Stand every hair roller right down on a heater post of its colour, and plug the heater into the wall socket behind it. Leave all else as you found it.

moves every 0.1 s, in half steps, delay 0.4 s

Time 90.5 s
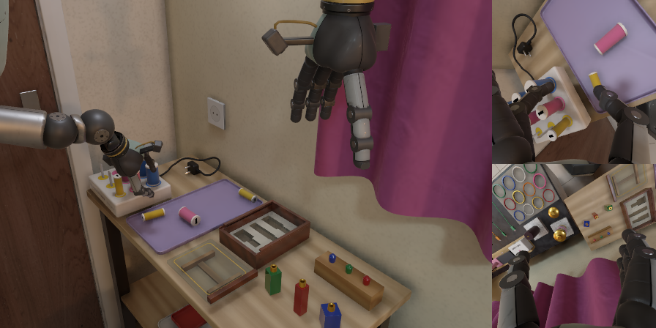C528 R527555377500600500474500597126t500425645i523574647m500574647r477574647e503460311 L441640488527586543492547412056t500538645i523398629m500464647r477398629e345570432

L556518482488534553500e624524545
L556518479484532551500
L550522477482528544500
L542524481482524537500
L527526488488516523500
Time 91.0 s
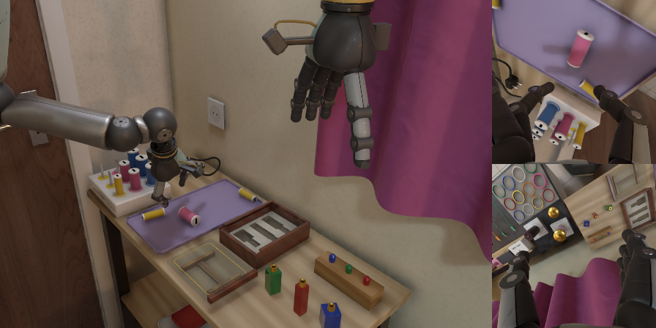C528 R527555378500600500474500597126t500425645i523574647m500574647r477574647e503460311 L458647482490594531440520422057t500538645i523398629m500464647r477398629e373577462

L515526494493508512500
L505518496
hold
hold
hold
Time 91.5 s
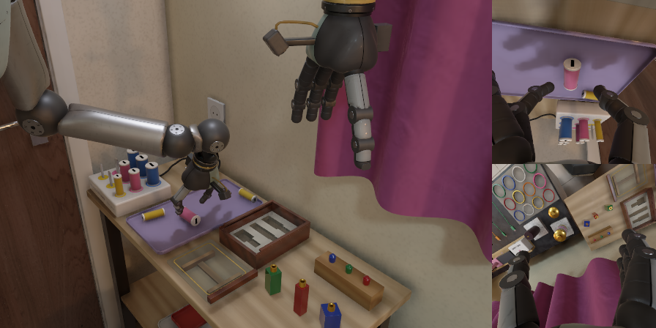C528 R528555377500600500474500597126t500425645i523574647m500574647r477574647e503460311 L466654478471593524427494432057t500538645i523398629m500464647r477398629e395581458

L500512500t500498500m500502500
L501526498t500495500m500505500
L501530498500502500500t500491500m500509500
L501526498t500489500m500511500
L500522500t500488500m500512500
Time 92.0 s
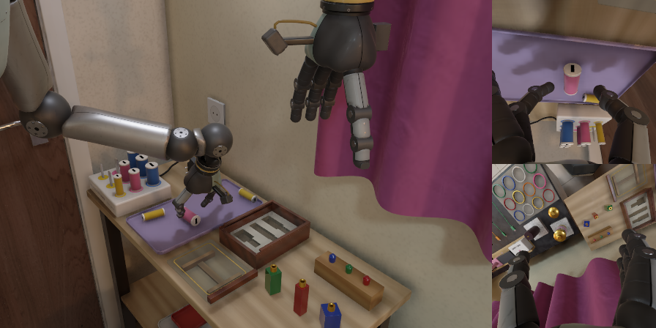C528 R527555377500600500474500597126t500425645i523574647m500574647r477574647e503460311 L467656478471593524427495432055t500537645i523398629m500464647r477398629e396582457

L498518499t500494500m500504500
L498510499t500494498i500502501m500510497r500502501
Lt500499500i500499500m500502500r500499500
Lt500496500m500504500
Lt500496499i500499500m500506498r500499500
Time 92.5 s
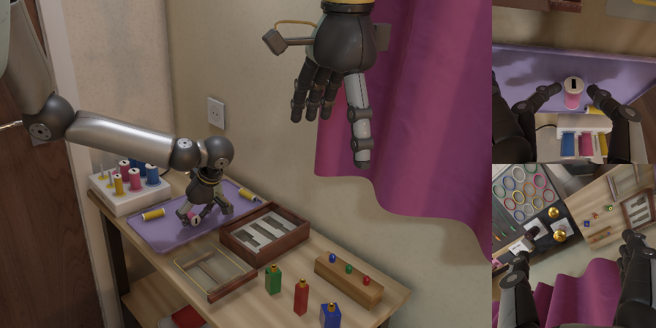C528 R527555377500600500474500597126t500425645i523574647m500574647r477574647e503460311 L467663478471593524426494433031t500525645i523398629m500477647r477398629e399582454

Lt500488496i500504504m500519493r500504504
Lt500481492i500506505m500529486r500506505
Lt500481492i500506505m500529486r500506505
Lt500480492i500506505m500529486r500506505
Li500506505r500506505
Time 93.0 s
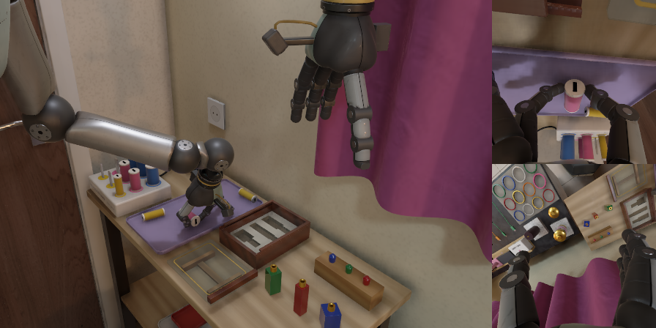C528 R527555377500600500474500597126t500425645i523574647m500574647r477574647e503460311 L467663478471593524426495433024t500523644i523398630m500481646r477398630e399582454

Li500507505r500507505
Lt500481493i500506504
hold
Li500505503r500504503
L498496499i500505503r500505503
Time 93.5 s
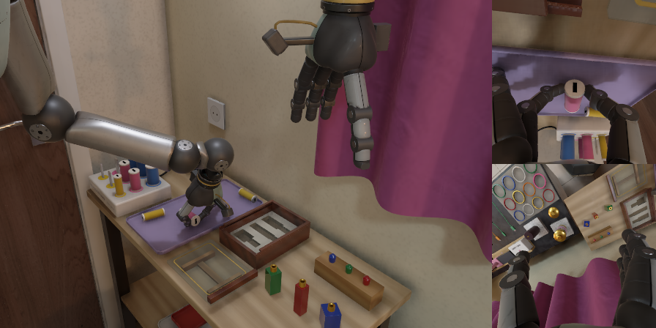C528 R527555377500600500474500597126t500425645i523574647m500574647r477574647e503460311 L467663478471593524426495433023t500522644i523407638m500481646r477407638e399582454

L497480500
L493462502i500505503r500501500
L487444510499504502500i500504502r500501500
L480436517498512503500r500502501
L472438521491530508500i500503501r500504502
L469444522485548516500i500503501r500504502
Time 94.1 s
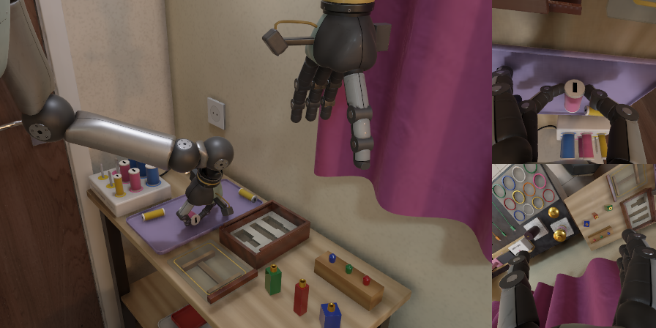C528 R527555377500600500474500597126t500425645i523574647m500574647r477574647e503460311 L467659478472593524426495433023t500522644i523414642m500481646r477415642e397582456

L468452523483560520500
L466458525481562518500i500504502r500503501
L464464525481562518500
L462466524483562520500
L460468523484564521500i500501500r500502501
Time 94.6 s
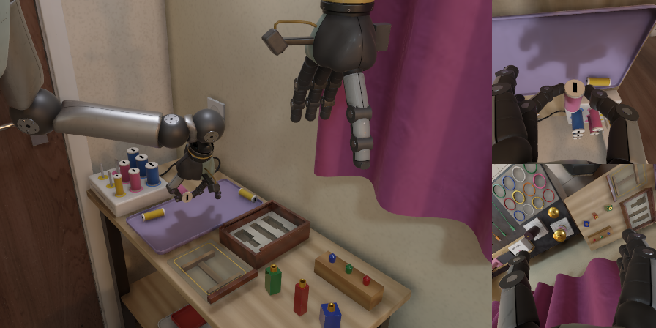C528 R527555378500600500474500597126t500425645i523574647m500574647r477574647e503460311 L460643484471592525409482462023t500522644i523420644m500481646r477419644e388580460

L459470522483564522500
L459474522483562522500
L459476522483562522500
L454478521484562525500
L454478521485560526500
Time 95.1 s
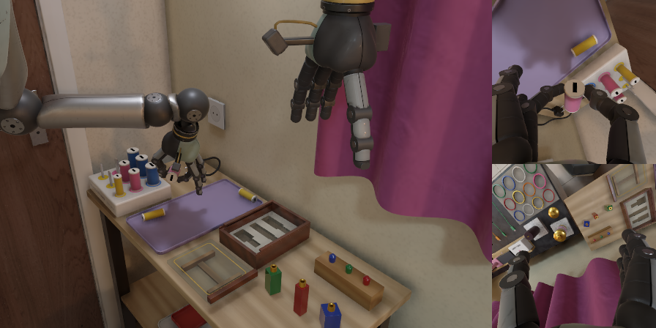C528 R527555378500600500474500597126t500425645i523574647m500574647r477574647e503460311 L451635491470592527408465517023t500522644i523423645m500481646r477422645e379580457

L454480521485560526500
L452482521485560526500
L452482521486560529500
L449484522486558532500
L448486523488558533500
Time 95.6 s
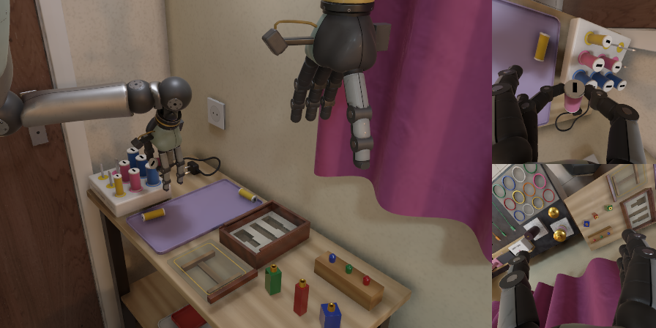C528 R527555378500600500474500597126t500425645i523574647m500574647r477574647e503460311 L438629498466589532449454573023t500522644i523423645m500481646r477423645e371579454

L448488526486558535500
L447488528487556538500
L446488532490554540500
L450490537493550542500
L450492543496546545500
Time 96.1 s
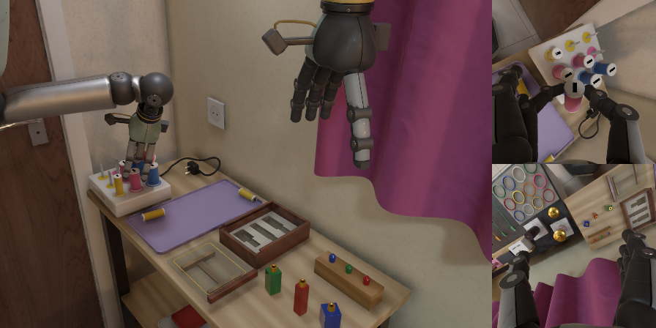C528 R527555378500600500474500597126t500425645i523574647m500574647r477574647e503460311 L425625504462583540503458591023t500522644i523423645m500481646r477423645e362576454

L456496549498542546500
L461502556503538550500
L470510557510530547500
L476518555515524544500
L486526539516516532500
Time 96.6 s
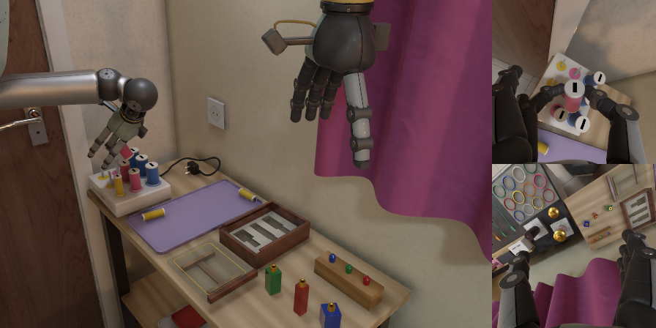C528 R527555378500600500474500597126t500425645i523574647m500574647r477574647e503460311 L410623516452568556562481576023t500522644i523423645m500481646r477423645e355569464

L492528524516508522500
L497518508510502510500
L498504499503500502500
hold
hold
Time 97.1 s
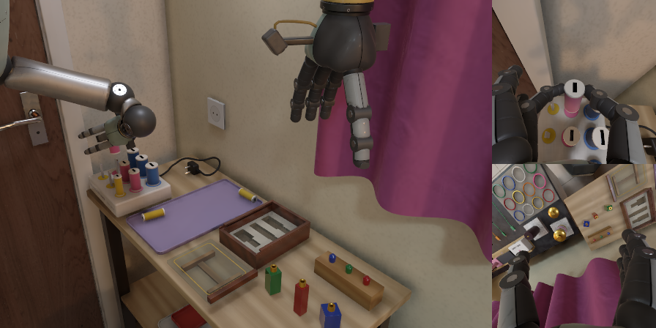C528 R527555378500600500474500597126t500425645i523574647m500574647r477574647e503460311 L405628529446543572579498561023t500522644i523423645m500481646r477423645e363561483

hold
hold
hold
hold
L498498496
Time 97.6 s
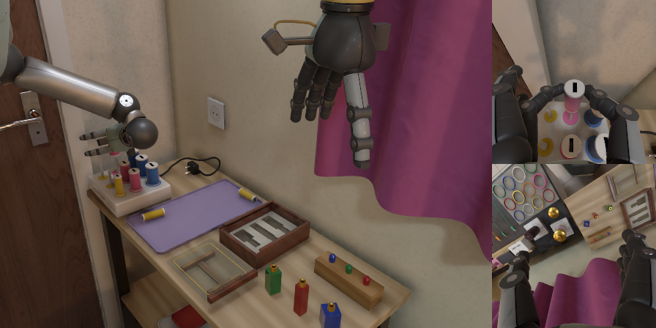C528 R527555378500600500474500597126t500425645i523574647m500574647r477574647e503460311 L405629530445539573580499561023t500522644i523423645m500481646r477423645e364561483

L498498496
hold
hold
L500500497
L500504497502502501500
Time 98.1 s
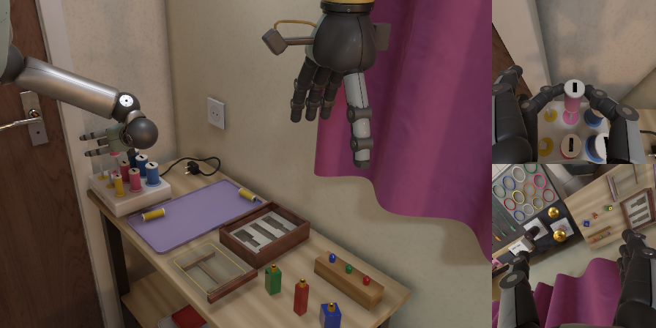C528 R527555378500600500474500597126t500425645i523574647m500574647r477574647e503460311 L405629529445540573579499561023t500522644i523423645m500481646r477423645e364561483

L500506497
L500506497500502500500
L500508497500502500500
L500508497
L500508497
L498508496
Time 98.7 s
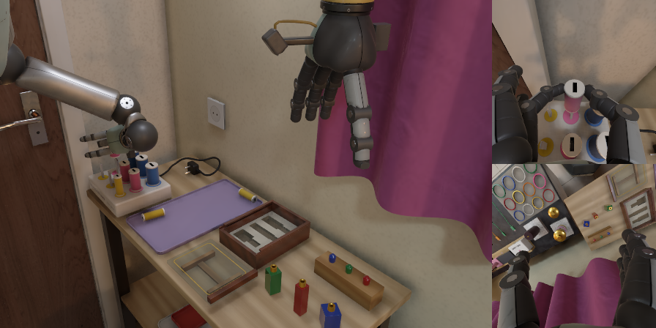C528 R527555378500600500474500597126t500425645i523574647m500574647r477574647e503460311 L405631529445539574580499560023t500522644i523423645m500481646r477423645e365561484

L498508499
L498508499
L500508497498500499500
L500508497494500495500
L498506499490500493500
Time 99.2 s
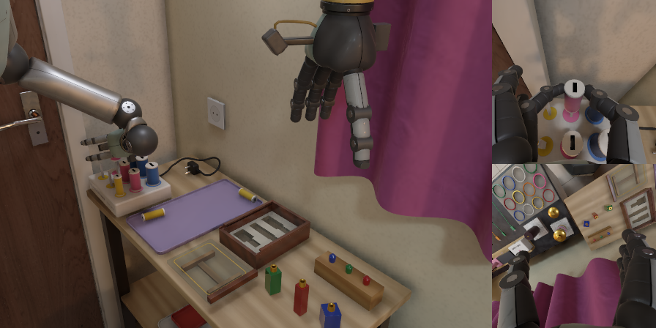C528 R527555378500600500474500597126t500425645i523574647m500574647r477574647e503460311 L405634529446539574581499559023t500522644i523423645m500481646r477423645e367561485

L497506498489500492500
L497506498490500490500
L498506499489500492500
L498506499489500492500
L500508497489500492500
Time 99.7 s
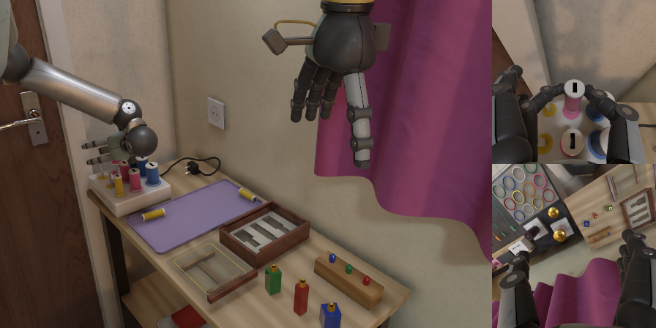C528 R527555378500600500474500597126t500425645i523574647m500574647r477574647e503460311 L405636529447544572580499559023t500522644i523423645m500481646r477423645e366561485

L500508497489500492500
L500506497489500492500
L497506498489500492500
L498508499487502490500
L500508497487502490500
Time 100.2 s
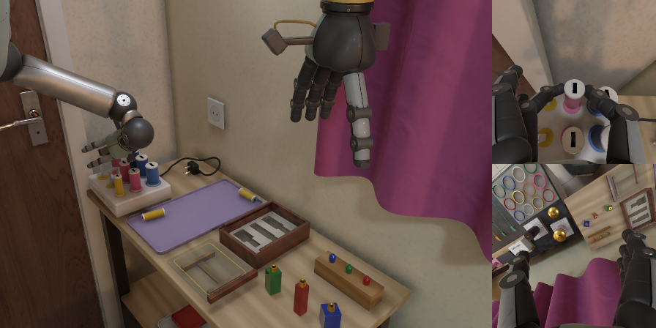C528 R527555378500600500474500597126t500425645i523574647m500574647r477574647e503460311 L405639529451557566580499560023t500522644i523423645m500481646r477423645e362560484

L500506497489500492500
L498506499490500493500
L498508499492500494500
L500508497
L500508497497500498500
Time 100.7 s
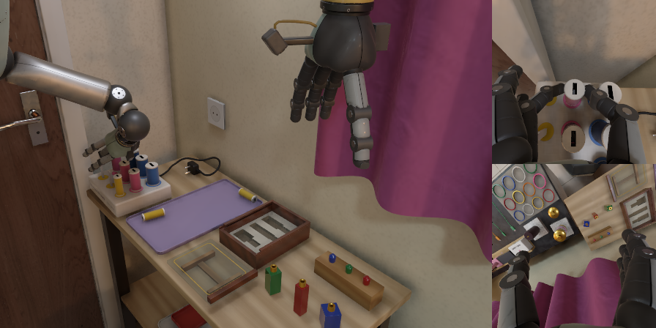C528 R527555378500600500474500597126t500425645i523574647m500574647r477574647e503460311 L405642529456566561581499559023t500522644i523423645m500481646r477423645e359559482

L498506499
L497498498500500500500
hold
hold
hold
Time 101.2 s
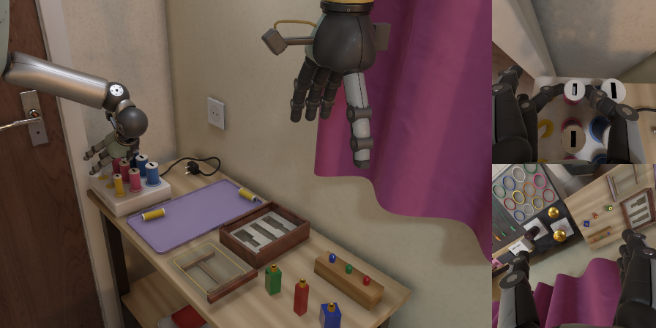C528 R527555377500600500474500597126t500425645i523574647m500574647r477574647e503460311 L405644529458571557580499559022t500522644i523423645m500481645r477423645e358559482

hold
hold
Lt500486495m500523490
L498496499t500495499m500508498
Lt500501500m500500501
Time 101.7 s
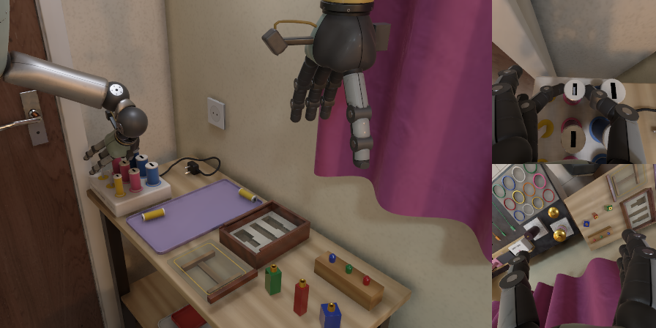C528 R527555378500600500474500597126t500425645i523574647m500574647r477574647e503460311 L405644529458571557580500559023t500522644i523423645m500481645r477423645e358559482

L500494497m500499500
L500492497
L498488499t500501500m500500499
L500480497t500503499m500498499
L500474497t500508500i500492496m500492500r500492496
L497470498t500511500i500486492m500488500r500486492
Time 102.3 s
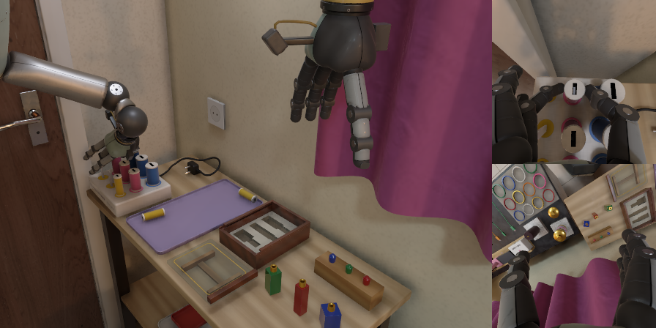C528 R527555378500600500474500597126t500425645i523574647m500574647r477574647e503460311 L405643529458571557580500559027t500524644i523423645m500479646r477423645e358559481

L500466497t500508501i500486492m500491501r500483490
L515458494i500484490r500487491
L534452491498500499500i500488492r500489492
L561452486496500495500i500491494r500491493
L580456483492500491500i500496496
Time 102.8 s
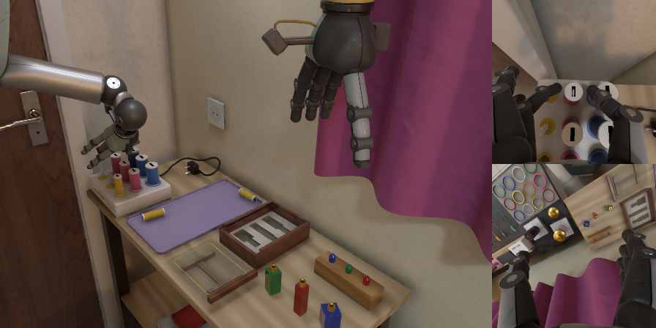C528 R527555378500600500474500597126t500425645i523574647m500574647r477574647e503460311 L405636529458571557580500559045t500532644i523412639m500469646r477411639e355562476

L590462483485502484500
L589470484475504476500i500498498
L586476485472504471500r500499499
L588480483471504468500
L588486483472504471500
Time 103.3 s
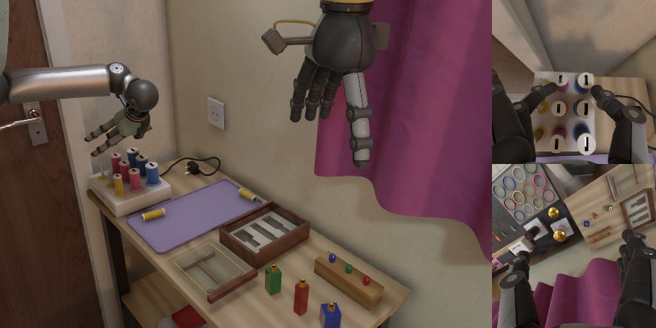C528 R527555378500600500474500597126t500425645i523574647m500574647r477574647e503460311 L420626527462576553580499559048t500534645i523400631m500468647r477399630e368576462

L590494483472502471500i500496496
L592500484473500472500
L592508484476500475500
L590518483480498477500
L590528483482496481500
